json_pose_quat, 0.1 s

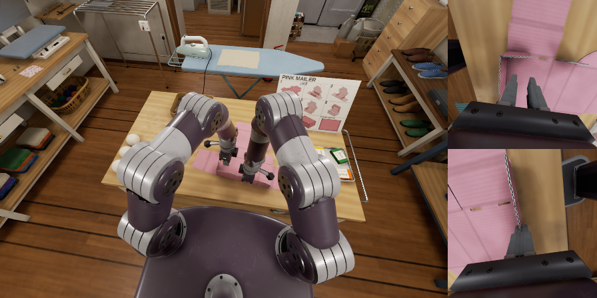R 360 -55 55, 4 3 -100, -99 14 -4, 2. L 425 49 94, 1 0 -100, 99 -17 1, 24. Base. Camera 9 10 849, 54 7 -84, 13 -99 0
{"right": {"position": [0.360, -0.055, 0.055], "rotation": [0.024, -0.655, 0.756, -0.004], "gripper": 0.002}, "left": {"position": [0.425, 0.049, 0.094], "rotation": [0.002, 0.765, 0.644, 0.002], "gripper": 0.024}, "base": [0.000, 0.000, 0.000]}

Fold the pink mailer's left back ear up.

{"right": {"position": [0.360, -0.055, 0.049], "rotation": [0.024, -0.657, 0.754, -0.002], "gripper": 0.000}, "left": {"position": [0.390, 0.059, 0.087], "rotation": [-0.001, 0.766, 0.643, -0.002]}}
